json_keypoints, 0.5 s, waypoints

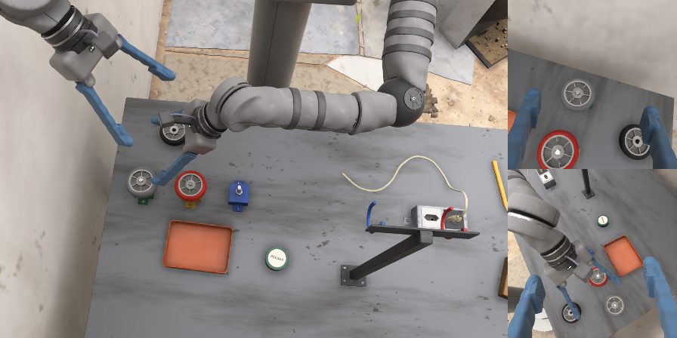R 481 -268 408, 25 55 -80, 91 -41 0, 124. L 465 -272 177, 7 -64 -77, -99 -11 0, 124. Camera 855 -126 1130, -35 5 -93, -2 100 7
{"right": {"points": [451.1, -333.6, 503.7, 415.4, -238.4, 407.6, 546.5, -297.1, 408.1]}, "left": {"points": [455.9, -195.6, 268.8, 393.1, -280.1, 176.5, 536.3, -264.3, 177.1]}}

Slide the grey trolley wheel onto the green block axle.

{"right": {"points": [451.1, -333.4, 503.8, 415.4, -238.4, 407.6, 546.5, -297.1, 408.1]}, "left": {"points": [455.5, -194.6, 271.0, 391.9, -278.6, 178.9, 535.1, -263.4, 178.7]}}
